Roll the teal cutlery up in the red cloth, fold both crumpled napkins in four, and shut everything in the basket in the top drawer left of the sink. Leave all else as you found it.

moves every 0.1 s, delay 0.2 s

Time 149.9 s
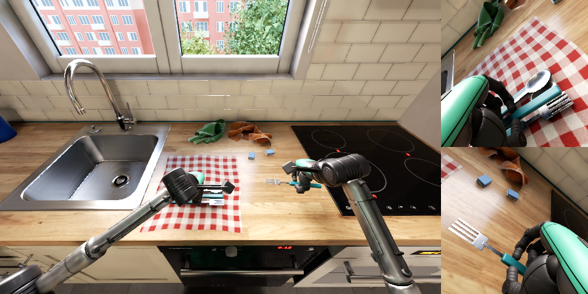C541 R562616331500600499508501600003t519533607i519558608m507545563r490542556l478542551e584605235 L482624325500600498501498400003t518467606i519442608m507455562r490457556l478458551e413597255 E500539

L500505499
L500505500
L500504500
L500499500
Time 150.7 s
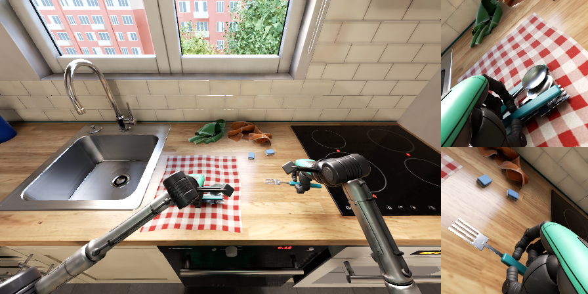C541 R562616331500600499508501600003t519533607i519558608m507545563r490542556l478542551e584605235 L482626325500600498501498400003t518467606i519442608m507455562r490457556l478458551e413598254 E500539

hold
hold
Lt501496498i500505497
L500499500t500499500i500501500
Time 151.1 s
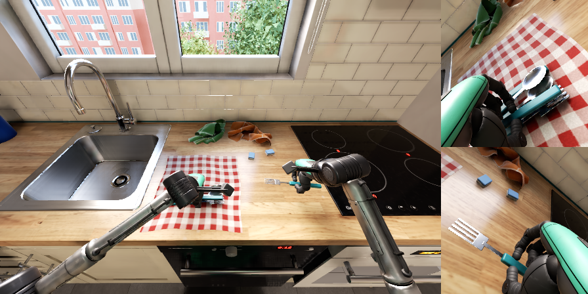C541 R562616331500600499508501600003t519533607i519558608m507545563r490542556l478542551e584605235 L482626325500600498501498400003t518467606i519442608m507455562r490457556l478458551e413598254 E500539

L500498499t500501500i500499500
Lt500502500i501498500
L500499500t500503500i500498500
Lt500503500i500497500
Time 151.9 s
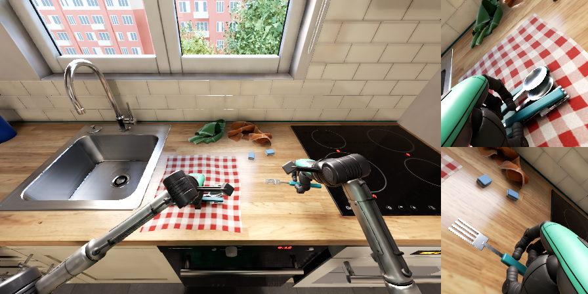C541 R562616331500600499508501600003t519533607i519558608m507545563r490542556l478542551e584605235 L482625325500600498501498400012t518473607i519435608m507456565r490457557l478459552e413598254 E500539

Li499500499m499500505r500502504l500500502
Lm500501504l500500502
L500499500
L500497500m500500502r500500502l501500502
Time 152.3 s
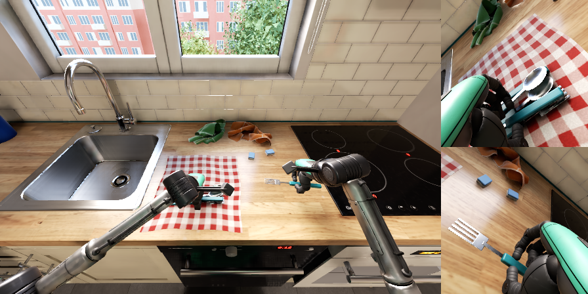C541 R562616331500600499508501600003t519533607i519558608m507545563r490542556l478542551e584605235 L482625325500600498501498400013t518473607i517433608m506456572r490461563l478461556e413598254 E500539

R499499500 L500493500m500500501
R497498500 L499488500r500499501l500500502
R495498500 L498483499501500499500r500499501
R489498500500499500500 L492482498501501499500l500500501
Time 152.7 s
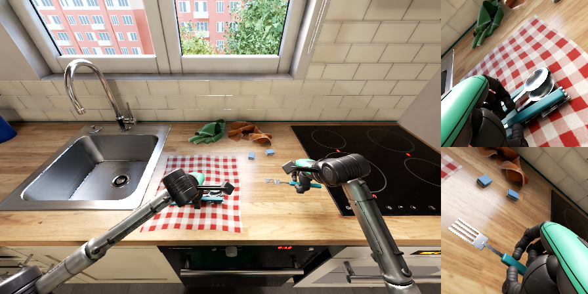C541 R562616331500600499508501600003t519533607i519558608m507545563r490542556l478542551e584605235 L482624325500600498501498400013t518473607i517433607m506457574r490461565l479461558e414598254 E500539

R482498499 L485483497502502500500
R473498499500498500500 L475486496502504500500
R466498499500497500500 L467488495503505500500
R462499499500497500500 L462491493503506500500
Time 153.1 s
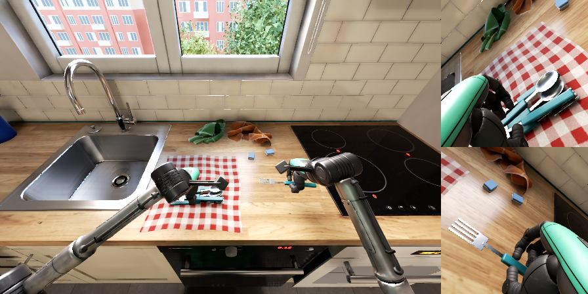C541 R557615331500600499507501600003t519533607i519558608m507545563r490542556l478542551e583605237 L478617324500600500499500400013t518473607i517433607m506457574r490460566l479461560e410596254 E500539

R460499499500497500500 L461491493504506499500
R460499499500497500500 L461491493504507499500
R460498499500497500500 L462492493503506500500
R460499499 L466493493503505500500e463458475
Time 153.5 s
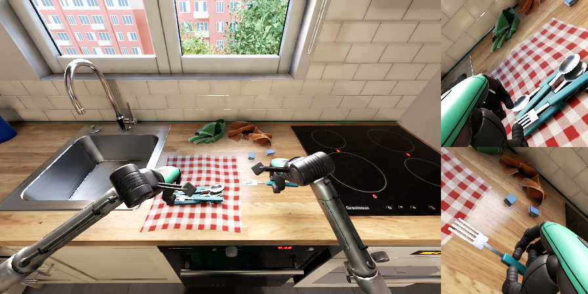C541 R541615330500600498503502600003t519533607i519558608m507545563r490542556l478542551e577606240 L463613322501600506490506401013t518473607i517433607m506457574r490460566l479461560e396589245 E500539

R460500499500498501500 L469495493502504499500e468455477
R459501500e489498516 L472497494502504499500
R460501500e493496519 L475499495
R462502500e495495521 L477500496501502500500
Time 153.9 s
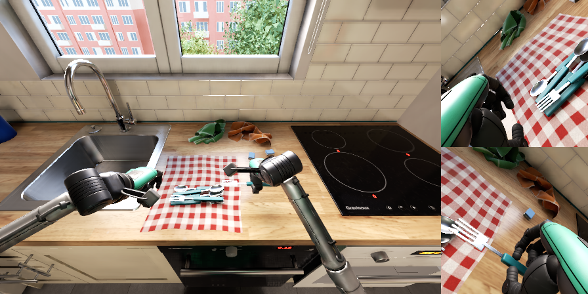C541 R525615330500600498499502600003t519533607i519558608m507545563r490542556l478542551e569607245 L449610319502600509483510402013t518473607i517433607m506457574r490460566l479461560e381573235 E500539

R464501499e495493522 L479500496501502500500e486452492
R467501499e497492522 L483500496501503500500e492466490
R470501499e496491521 L485499496e498491483
R471501499e494491521 L483500496501502500500e503512474
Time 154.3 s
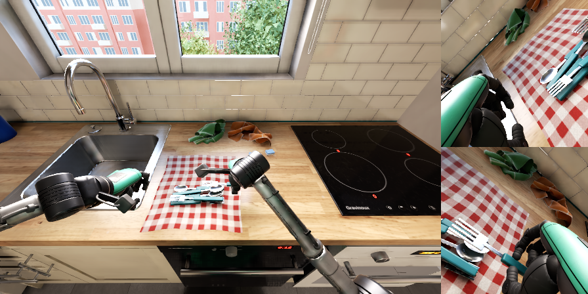C541 R509616330500600498499502600003t519533607i519558608m507545563r490542556l478542551e567605254 L440610317503599511480512403013t518473607i517433607m506457574r490460566l479461560e374553229 E500539

R467501499e492489523 L480500496
R464502499e485490521 L478500496501502500500
R465504500e480494514 L480499496501502500500
R469507500e478498507 L483500496
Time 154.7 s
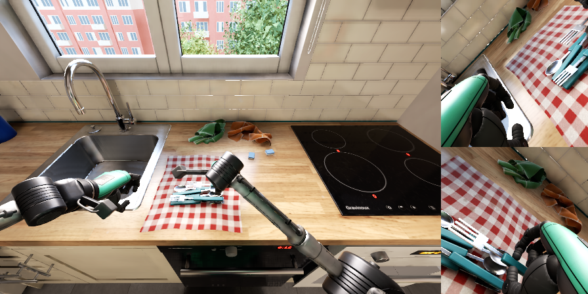C541 R496617329500600498499502600003t519533607i519558608m507545563r490542556l478542551e564601263 L433610316503599512477513403013t518473607i517433607m506457574r490460566l479461560e374555220 E500539

R476510500 L489500497501501500500
R483512500 L494500499
R491511500
R495508500
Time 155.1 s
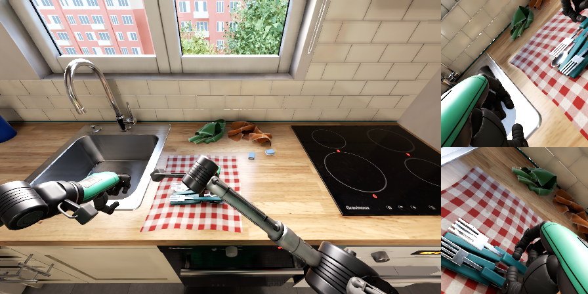C541 R485620329500600498499502600003t519533607i519558608m507545563r490542556l478542551e556600267 L427610314504599514475514404013t518473607i517433607m506457574r490460566l479461560e377559211 E500539

R498504500
hold
hold
hold
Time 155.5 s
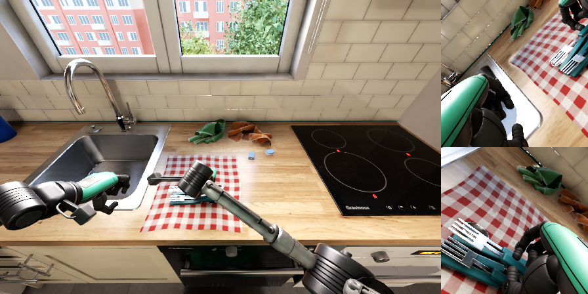C541 R483623329500600498499502600003t519533607i519558608m507545563r490542556l478542551e554600266 L427610315504599514475514404013t518473607i517433607m506457574r490460566l479461560e377559211 E500539

R501500500
R501501500
R500502500
R500503500
R500503500
R500504500
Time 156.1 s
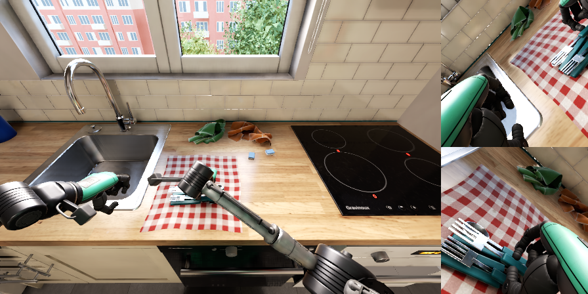C541 R483623329500600498499502600003t519533607i519558608m507545563r490542556l478542551e555600266 L427610315504599514475514404013t518473607i517433607m506457574r490460566l479461560e377559211 E500539

R500505500
R500505500
R501505500
R500504500
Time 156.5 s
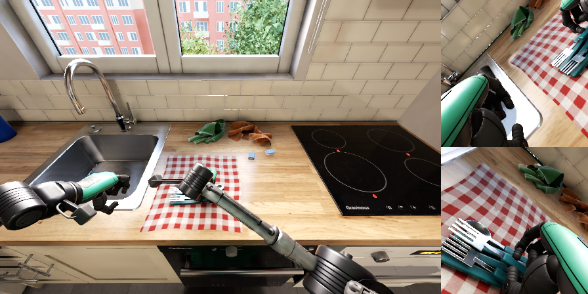C541 R483625329500600498499502600003t519533607i519558608m507545563r490542556l478542551e555600265 L427610315504599514475514404013t518473607i517433607m506457574r490460566l479461560e377559211 E500539

R500504500
hold
R500502499
hold
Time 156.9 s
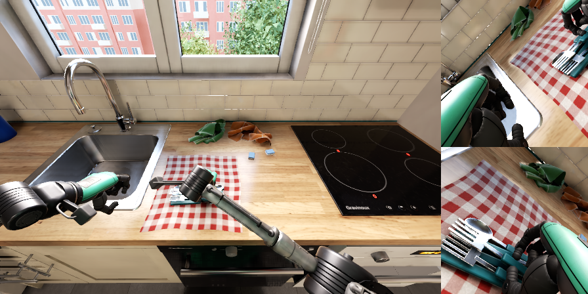C541 R483627329500600498499502600003t519533607i519558608m507545563r490542556l478542551e555601265 L427610315504599514475514404013t518473607i517433607m506457574r490460566l479461560e377559211 E500539

hold
R500500500
Rt500506497
hold
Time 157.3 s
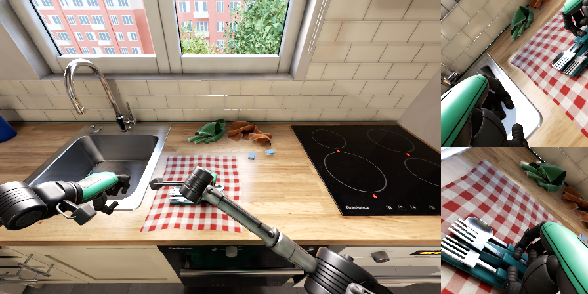C541 R483627329500600498499502600003t519533607i519558608m507545563r490542556l478542551e555601265 L427610315504599514475514404013t518473607i517433607m506457574r490460566l479461560e377559211 E500539

hold
hold
hold
R500499500t499504498i500494497
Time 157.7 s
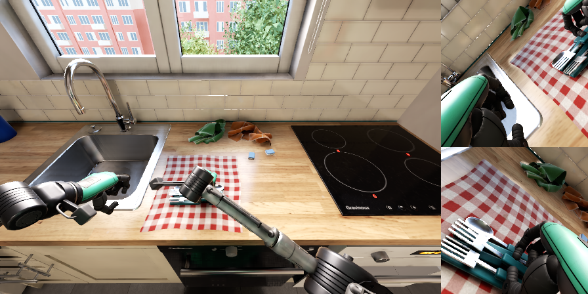C541 R483627329500600498499502600003t519533607i519558608m507545563r490542556l478542551e555601265 L427610315504599514475514404013t518473607i517433607m506457574r490460566l479461560e377559211 E500539

Rt500501499i500499499
R500499500t500499500i500501500
R501499500t501498500i501501500
Rt500497500i500502500
R500499500t500497500i500502500
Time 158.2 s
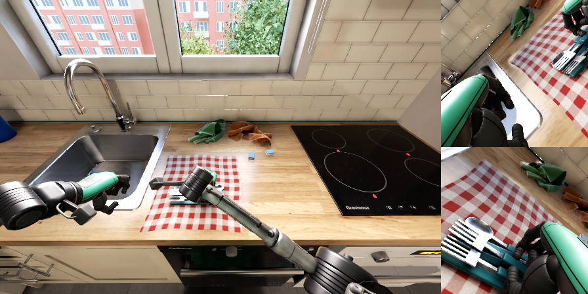C541 R482627329500600498499502600004t518533606i519559608m507545563r490542556l478542551e555601265 L427610315504599514475514404013t518473607i517433607m506457574r490460566l479461560e377559211 E500539

Rt499494501i499508500m500499503r500499502l500499501
Rt499496500i499507499m500499506r500497503l501497503
Ri499505499r500498506l501498505
Rm499500506r500499504
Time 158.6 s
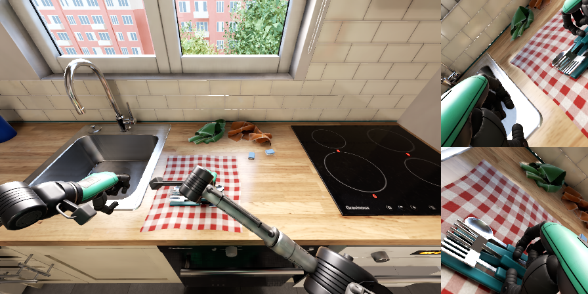C541 R483627329500600498499502600010t518529607i519562608m507545563r490542557l478541551e555601265 L427610315504599514475514404013t518473607i517433607m506457574r490460566l479461560e377559211 E500539

Ri499500500m499500505r500500503l500500503
Rm500499505r500500502
Rt500501500r500500502l500500502
Rr500500502
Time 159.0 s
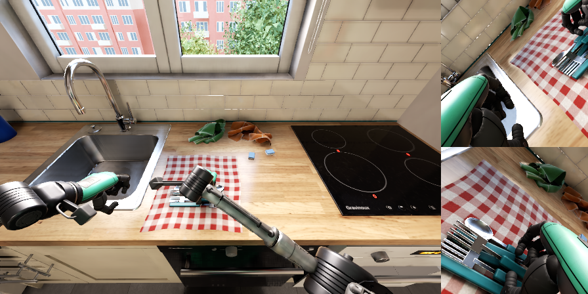C541 R483627329500600498499502600014t518526606i518567607m506544571r490540562l479539556e555601265 L427610315504599514475514404013t518473607i517433607m506457574r490460566l479461560e377559211 E500539

Rr500500502l500500502
Rr500500502
hold
R500498500
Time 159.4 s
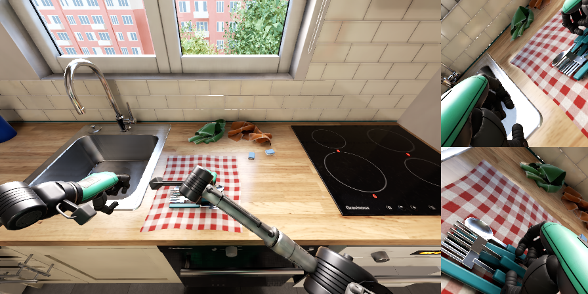C541 R483627329500600498499502600013t518527606i517567608m507543574r490540565l478539558e555601265 L427610315504599514475514404013t518473607i517433607m506457574r490460566l479461560e377559211 E500539

R501495500
R501489500
R501484499
R505481497501499500500 L503500499
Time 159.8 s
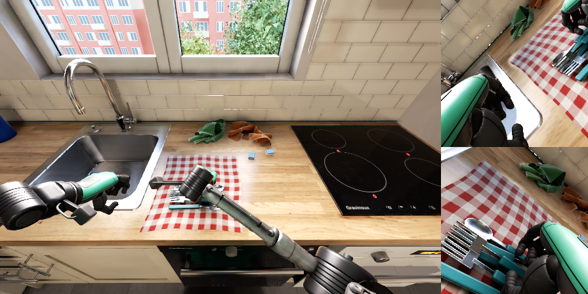C541 R483626329500600498499502600013t518527606i517567608m507543574r490540566l478539559e555601265 L427610315504599514475514404013t518473607i517433607m506457574r490460566l479461560e377559211 E500539

R512480494502498500500 L506500498499499499500
R521482490502497501500 L511499497498498499500
R528484487502496502500 L515499497497498499500
R534487484502495502500 L518499496496498499500
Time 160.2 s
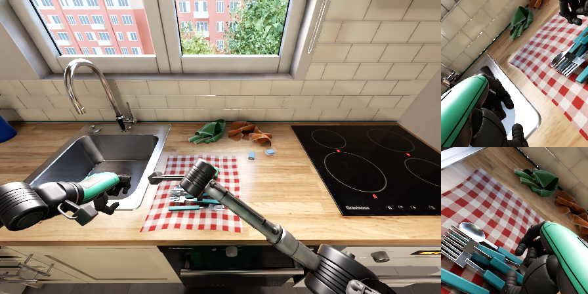C541 R485619328500600500498500600013t518527606i517567608m507543574r490540566l478539559e557600265 L428610314505599513476514404013t518473607i517433607m506457574r490460566l479461560e377559211 E500539

R536488483503494502500 L519499496496498499500
R536491481502494502500 L518500497497498499500
R536493480501493502500e544496479 L518500497497499499500
R535497481501493501500 L518499497
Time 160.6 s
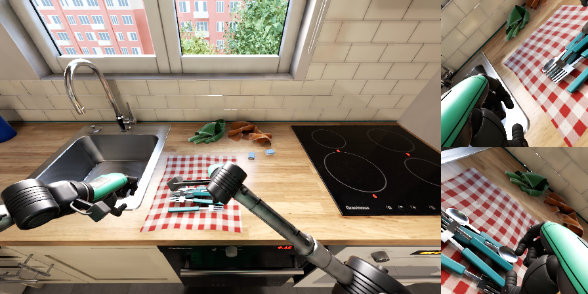C541 R497613322496600504491496600013t518527606i517567608m507543574r490540566l478539559e570602260 L435610313506599509479510403013t518473607i517433607m506457574r490460566l479461560e375557217 E500539

R533499482500494500500 L517499497498500500500e494473526
R527500485499495499500 L513500498e496468527
R519500489499496500500 L509500499498500500500
R510500494 L505500499
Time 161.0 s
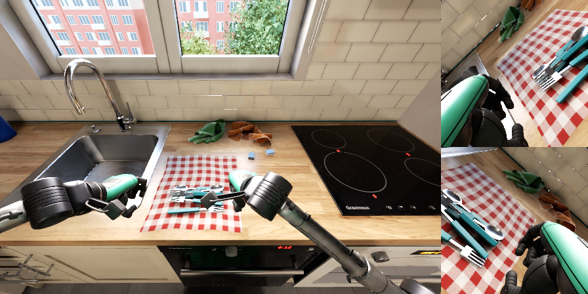C541 R512611315494600505482494598013t518527606i517567608m507543574r490540566l478539559e587600251 L442610311506600506480507402013t518473607i517433607m506457574r490460566l479461560e373550226 E500539

R504500498500499500500
hold
hold
hold
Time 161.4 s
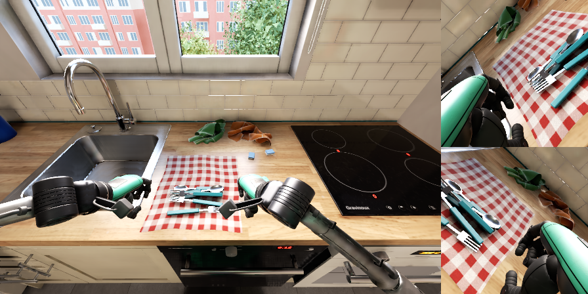C541 R517611312494600504479494597013t518527606i517567608m507543574r490540566l478539559e594597246 L444610311506600504480505402013t518473607i517433607m506457574r490460566l479461560e372541233 E500539

R500500500
hold
hold
Ri500500501
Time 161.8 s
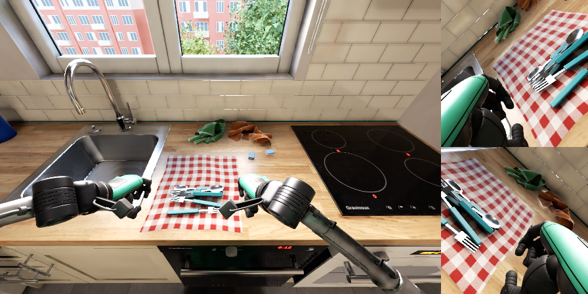C541 R517611312494600504478494597013t518527606i517567608m507543574r490540566l478539559e594597246 L444610311506600504480505402013t518473607i517433607m506457574r490460566l479461560e372541233 E500539

Rt500496506i499506508m499501507r500500502l501500501
Rt500484515i500519516m498508526r499500518l501498509
Rt501471517i502531515m498533545r498514543l500504531
Rt499470510i504530507m498555541r496548552l496531547
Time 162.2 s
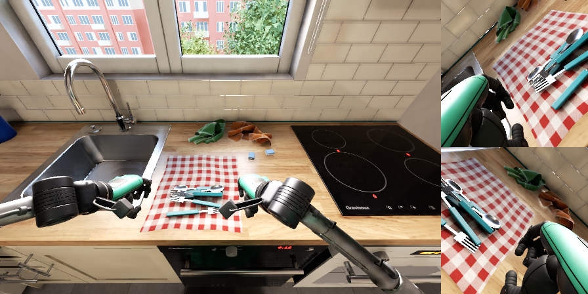C541 R517611312494600504478494597014t518526608i517569610m506543576r490540566l478539559e594597246 L444610311506600504480505402013t518473607i517433607m506457574r490460566l479461560e372541233 E500539

Rt498477502i504517501m498549523r498561535l492561534
Rt497488499i503506499m501529506l493558511
Rm501514500r501521500l498531496
Rm501507499r500511499l500512494
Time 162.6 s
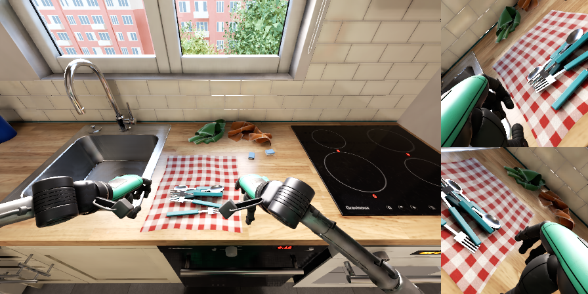C541 R517611312494600504478494597090t517493624i520604625m503593626r487581623l474568609e594597246 L444610311506600504480505402013t518473607i517433607m506457574r490460566l479461560e372541233 E500539

Rr500507499l500506497
Li500499501
Lt500504506i499494508m499500507r500501502
Lt500515515i500481516m498492527r500503515l501502508
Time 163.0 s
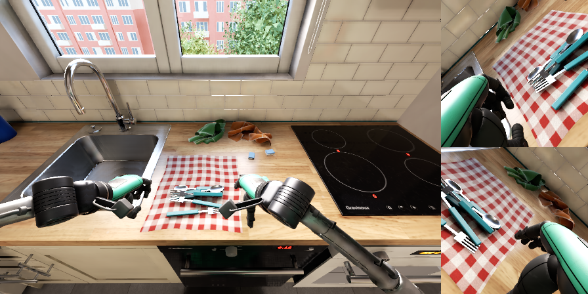C541 R517611312494600504478494597096t515488623i521605624m504606625r487606622l472603603e594597246 L444610311506600504480505402013t518473607i517433607m506457574r490460566l479461560e372541233 E500539

Lt501529516i501469515m498467545r498485543l500496531
Lt499530510i503470507m498445541r497449552l496469547
Lt498523502i504483500m499451522r497435536l492438534
Lt497511499i503494499m501471505r500456512l493442511
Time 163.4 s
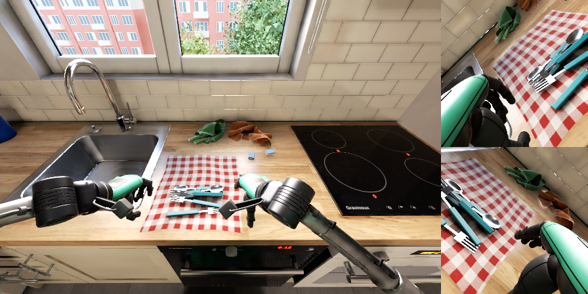C541 R517611312494600504478494597096t515488623i521605624m504606625r487607622l471605602e594597246 L444610311506600504480505402043t518488621i517412624m504448604r490462586l480464572e372541233 E500539

Lt498505499m500486500r500477499l498469496
Li501499500r500490498l500488494
hold
R500500500 L500500500
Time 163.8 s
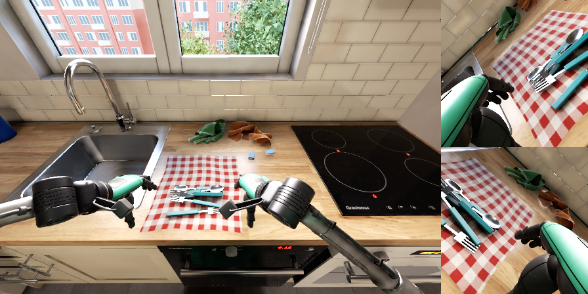C541 R517611312494600504478494597096t515488623i521605624m504606625r487607622l471605602e594597246 L444610311506600504480505402096t515511623i521394624m504398626r488400623l472401605e372541233 E500539

R500501500e501497498 L500501500e500487507
Re502492496 Le501473514
Re502486493 Le503463518
Re502482491 Le504463520
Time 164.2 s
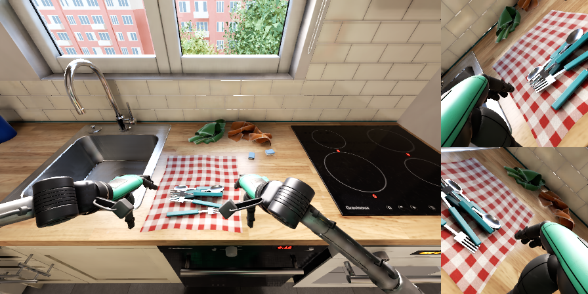C541 R517612312494600504478494597096t515488623i521605624m504606625r487607622l471605602e594597246 L444611311507600504480505402096t515512623i521394624m504394626r487393621l472396602e372540234 E500539

Re502480490 Le505467519
Re502480491 Le505473517
R500500500e502482492 Le504479514
Re501486494 L500500500e503485511
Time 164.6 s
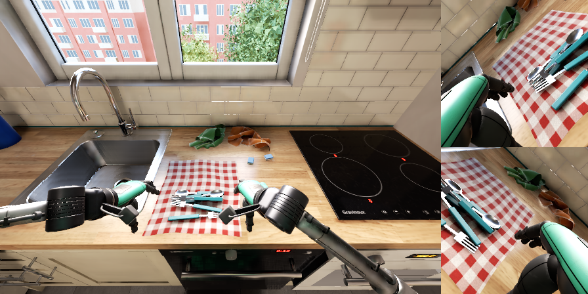C541 R517618313494600504478494597096t515488623i521605624m504606625r487607622l471605602e595598245 L444617312506600504480505402096t515512623i521394624m504394626r487393621l472396602e373532242 E500539

L500499500e502491506
Le501498502
hold
hold
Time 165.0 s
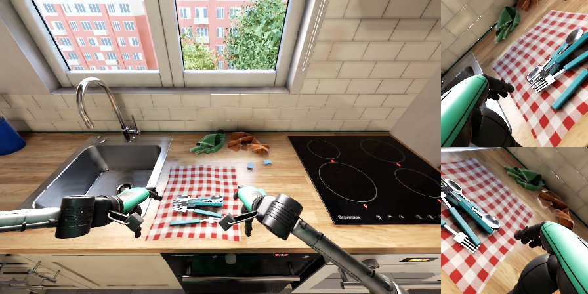C540 R517624314494600505478494597096t515488623i521605624m504606625r487607622l471605602e595598243 L444623313507600504480505402096t515512623i521394624m504394626r487393621l472396602e375531248 E500539

hold
R499499499t500508501i500497501m500496500r500497500l501498501 L501500499t500493501i500503501m500503499r500505500l500502501
R497500498t500513501i500491501m500491500r500491500l501494503 L502501497t500487501i500509501m500509499r500510500l500506504e503497505
R495502496t500515501i500489501m500488500r500488500l501492504 L504503496t500485501i500511501m500511500r500513500l500508504e503495508
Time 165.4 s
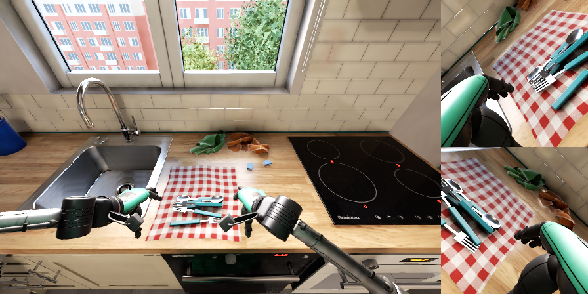C540 R517625314494600504478494597096t515488623i521605624m504606625r487607622l472604602e595598243 L444624314506600504480505402096t515512623i521394624m504394626r487393621l472396602e375532248 E500539

R494504494t500513500i500488500m500488500r500488500 L505503495500500501500t500488500i500512500m500513500r500513500e504495510
R492505493499500499500t500512500i500489500m500488500r500488500l500495502 L506505493t500488500i500511500m500513500r500513500l501505502e504495511
R491505492t500514500i500489500m500488500r500488500l500493503 L507505492t500487500i500511500m500512500r500513500l501507503e505495512
R491505493t500509500i500489500m500488500r500488500l500489503 L507506492t500486500i500511500m500512500r500513500l500512503e505497512
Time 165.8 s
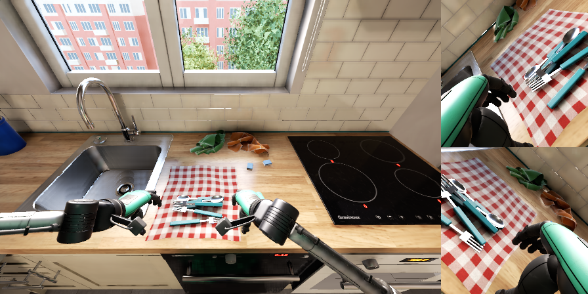C540 R515626312494600504478495598070t515506624i521591626m504592625r487593622l473596606e594599242 L446625312506600504480505402071t515495624i521409626m504408625r487409621l472404606e376530251 E500539

R491505492t500505500i500489500m500488500r500488500l500485502 L508505492500500501500t500495500i500511500m500512500r500511500l500516502e505497513
R490505492t500503500i500494500m500495500r500495500l500487500 L508505492t500498500i500506500m500505500r500505500l500513500e505497513
R491506492499500499500i500494500m500495500r500495500l500492500 L507506492t500498500i500505500m500505500r500503500l500504500e506498513
R492506493t500502500m500497500r500497500 L507506493i500504500l500503500e506500512
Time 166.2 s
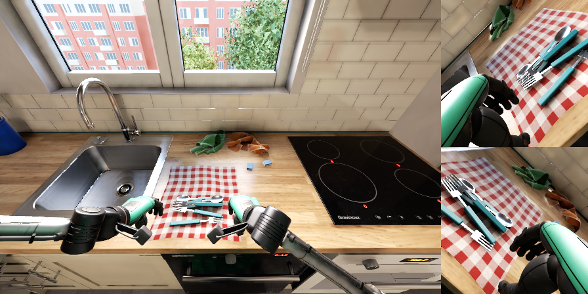C540 R512628310495600504478495598047t515517624i521579626m504579625r487579622l473584610e592601242 L448627309505600504480505402045t515482624i521421626m504422625r487423621l472417610e378529256 E500539

R493507494t499500500i500498500m500499500 L506507494499500501500t500499500i500502500m500501500e507499514
R494509495t500506499i500496499m500498500l500499500 L505509495t500494499i500505499m500502500e506501513
R496510497t500501500i500499500m499500500 L503510497t500499500i500501500m500501500e507501513
R499511498t500505499i500497499m500498499 L502510498e508501513
